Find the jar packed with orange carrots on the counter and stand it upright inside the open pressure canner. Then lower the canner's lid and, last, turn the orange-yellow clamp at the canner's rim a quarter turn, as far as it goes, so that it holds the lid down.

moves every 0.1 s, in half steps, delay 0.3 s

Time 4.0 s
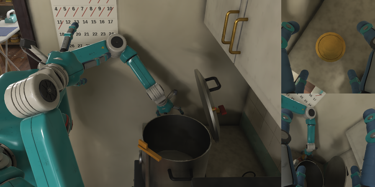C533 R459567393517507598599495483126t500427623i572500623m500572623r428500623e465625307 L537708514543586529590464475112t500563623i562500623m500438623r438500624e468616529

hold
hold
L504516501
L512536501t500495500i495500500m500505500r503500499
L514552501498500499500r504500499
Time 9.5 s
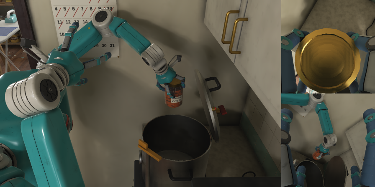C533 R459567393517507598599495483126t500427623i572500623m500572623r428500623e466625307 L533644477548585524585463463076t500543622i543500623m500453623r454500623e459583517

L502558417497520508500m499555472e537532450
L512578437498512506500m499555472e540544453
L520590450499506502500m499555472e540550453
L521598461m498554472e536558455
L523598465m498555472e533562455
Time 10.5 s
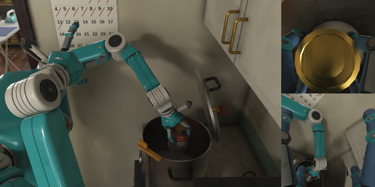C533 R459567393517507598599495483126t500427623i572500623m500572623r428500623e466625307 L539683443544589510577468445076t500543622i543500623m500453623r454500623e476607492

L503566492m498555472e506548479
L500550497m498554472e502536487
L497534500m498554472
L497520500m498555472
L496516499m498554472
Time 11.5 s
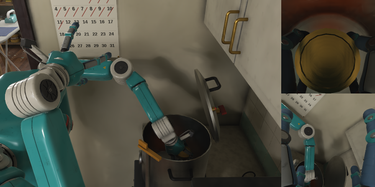C533 R459567393517507598599495483126t500427623i572500623m500572623r428500623e466625307 L542710440544589510577468445076t500543622i543500623m500453623r454500623e478626483

Lm498554472
L497492500500500500500m498554472
Lm498554472
Lm498554472
Lt500468489m498554472
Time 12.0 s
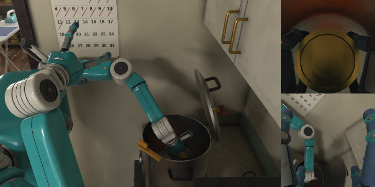C533 R459567393517507598599495483126t500427623i572500623m500572623r428500623e466625307 L543711440545589510577468445076t500543622i543500623m500453623r454500623e478627483

L497498500t500472492i453500478m498549479r549500478
Lt500488498i478500495m499523496r523500496
L496500499499500502500t500501500i500500501m500499500r499500500
Lt500502500i502500500m500498500r498500500
Lt500503500i502500500m500497500r497500500
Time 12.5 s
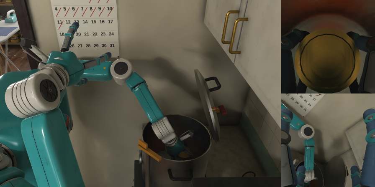C533 R459567393517507598599495483126t500427623i572500623m500572623r428500623e466625307 L543711440545589510577467445076t500543622i543500623m500453623r454500623e478627483

Lt500504500i503500500m500497500r497500500
L497498500t500511500i511500500m500490500r490500500
Lt500513501i513500500m500489500r488500500
Lm500493500r492500500
Lr498500500
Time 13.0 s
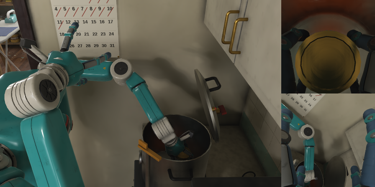C533 R459567393517507598599495483126t500427623i572500623m500572623r428500623e466625307 L543711440544589510577468445088t500549622i548500623m500448623r448500623e478627483

Lt500501500i502500500
hold
hold
hold
hold
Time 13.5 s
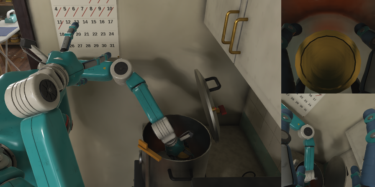C533 R459567393517507598599495483126t500427623i572500623m500572623r428500623e466625307 L542711440544589510577468445104t500559623i559500623m500441623r441500623e478627483

L497496500
L497492500
L496472499
L490448497501502498500t500497500i497500500m500502500r502500500
L484418498501502496500t500489500i489500500m500510500r510500500
L480396497500502493500t500488500i488500500m500511500r511500500
L478386496500504490500i488500500m500511500r511500500
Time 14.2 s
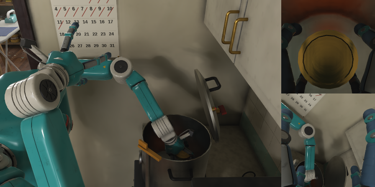C533 R459567393517507598599495483126t500427623i572500623m500572623r428500623e466625307 L542706439545589510577468445104t500558623i558500623m500441623r441500623e478623484

L475384497501504488500t500495500i495500500m500504500r504500500
L477384498501504486500t500497500i496500500m500505500r505500500
L478386496501506486500t500506500i496500500m500504500r504500500e471422516
L481384496501506486500t500492499i477500496m500523496r523500496
L481386498502504487500t500498500i499500500m500502500r502500500
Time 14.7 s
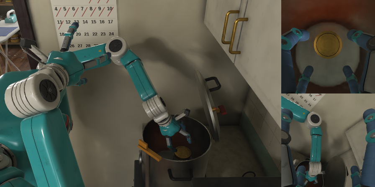C533 R459567393517507598599495483126t500427623i572500623m500572623r428500623e466625307 L537677439553584508571460442080t500546623i546500623m500452623r453500623e474602491

L481384498501504488500t500485498i484500497m500517497r517500497
L483386500500506490500t500501500i510500501m500491501r491500501
L486384499500506490500
L487384500499506492500
L487384500499506492500e464456515
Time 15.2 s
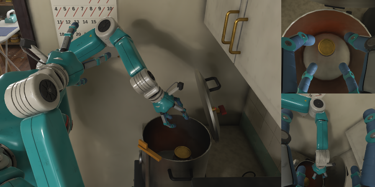C533 R459567393517507598599495484126t500427623i572500623m500572623r428500623e466625307 L532646438564577506563453438058t500538622i533500622m500467622r467500622e465584496

L489382502499506492500e463458513
L493384500499506492500e468466509
L503386500499508492500e476476502
L529408501499508492500e490490493
L556434502497506490500
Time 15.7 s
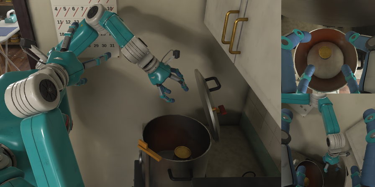C533 R459567393517507598599495483126t500427623i572500623m500572623r428500623e466625307 L530618438569572502556448436074t500543623i543500623m500457623r457500623e457575499

L558466499498504493500
L547490497499502494500
L527498500
L507498500
hold
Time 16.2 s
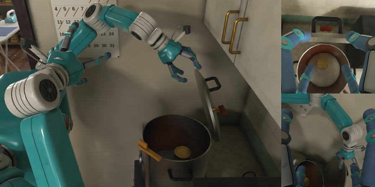C533 R459567393517507598599495483126t500427623i572500623m500572623r428500623e466625307 L542601438574567497549443434074t500544623i543500623m500456623r457500623e457574496

hold
hold
hold
L506510502500502500500t500495500i495500500m500505500r505500500
L514522501
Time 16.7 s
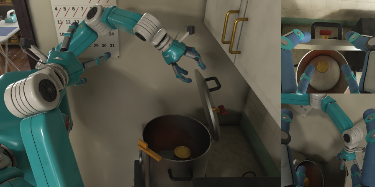C533 R459567393517507598598495483126t500427623i572500623m500572623r428500623e466625307 L543601438575566497548443434074t500544623i543500623m500456623r457500623e458575495

L520528503500502500500t500495500m500505500r505500500
L519528502500502500500t500499500i498500500m500502500r502500500
L504530501502502501500t500489498i484500497m500516497r516500497
L486530499t500498500i498500500m500502500r502500500
L463526500503502500500t500487498i483500496m500518496r518500496
